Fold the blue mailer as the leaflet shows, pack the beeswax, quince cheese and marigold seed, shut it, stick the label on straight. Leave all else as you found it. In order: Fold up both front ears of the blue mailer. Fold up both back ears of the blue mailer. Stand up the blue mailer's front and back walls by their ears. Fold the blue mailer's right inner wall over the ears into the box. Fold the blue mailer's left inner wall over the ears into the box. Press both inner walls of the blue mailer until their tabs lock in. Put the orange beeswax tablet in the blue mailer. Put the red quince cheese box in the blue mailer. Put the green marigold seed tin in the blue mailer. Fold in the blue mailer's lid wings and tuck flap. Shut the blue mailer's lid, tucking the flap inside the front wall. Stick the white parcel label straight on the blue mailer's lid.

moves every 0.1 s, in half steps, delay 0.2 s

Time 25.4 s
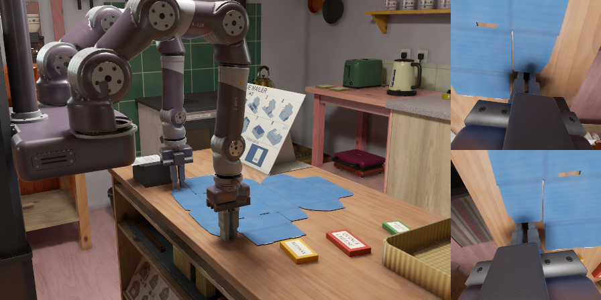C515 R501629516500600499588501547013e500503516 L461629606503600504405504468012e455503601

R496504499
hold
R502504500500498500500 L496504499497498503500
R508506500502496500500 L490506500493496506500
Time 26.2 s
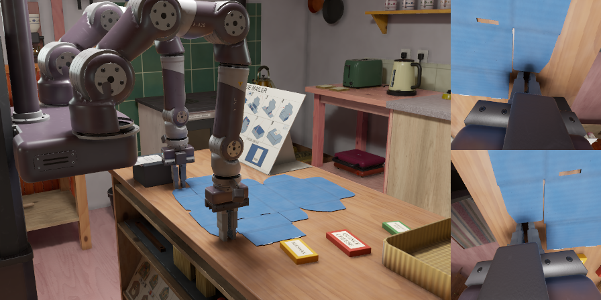C515 R500629515500600500589500546012e500503516 L462630607501600500406501466012e453504601

R498510511 L502508489
R497510513 L503508487
R500510510502496500500 L502508483498498500500
R508510506502494501500 L501508477498496500500
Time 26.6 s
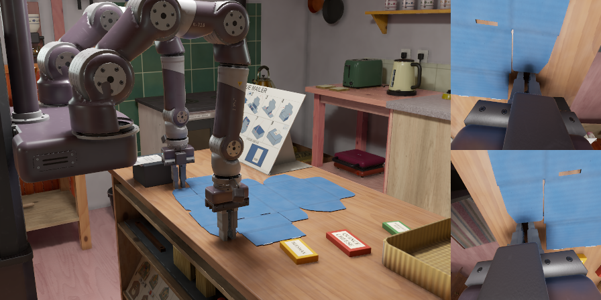C515 R500629516500600500589500546012e500503516 L462630606500600500406500466012e453504601

R513510503502492501500 L501508471498496500500
R518510500504492499500 L500508465497496503500
R518510500 L502508467495498505500
R510510500
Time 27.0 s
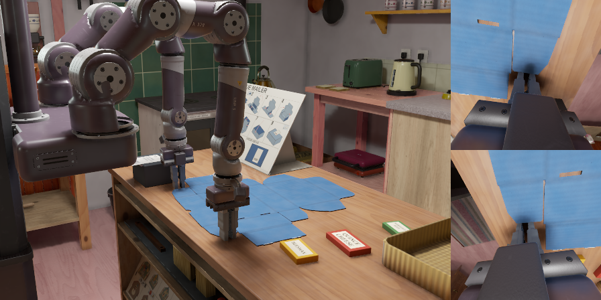C515 R501629516499600498587502548012e500503516 L461629606502600502407503463011e454503600

R501504494500500500500 L503500495500500500503
L503500495500500500503e496498501
L516502500501500498497
L503502497
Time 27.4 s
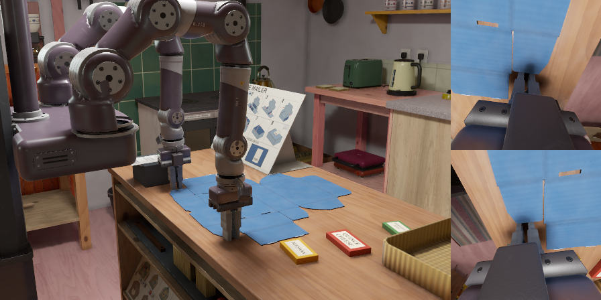C515 R503629515500600499587501550012e501503515 L458629603501600502408501461013e454503599

hold
R498504500 L504502501
R502502500 L503502505496500501500
R506504501502498500500 L501504506492502502500
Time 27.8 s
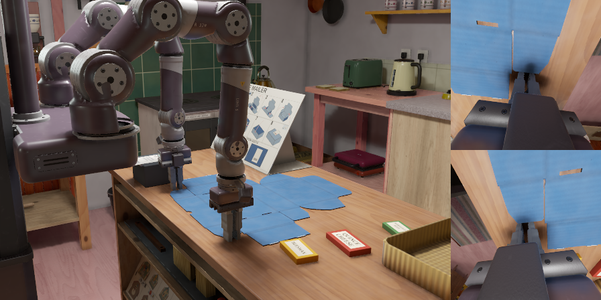C515 R503629515500600499587500550012e501503514 L460629603501600503408502461010e453503598

R506506501 L499506504
R502508500e503502497 L496508501498500500500e487506497
R501508504e500504502 L497508497
R497508507500500500500 L501508494
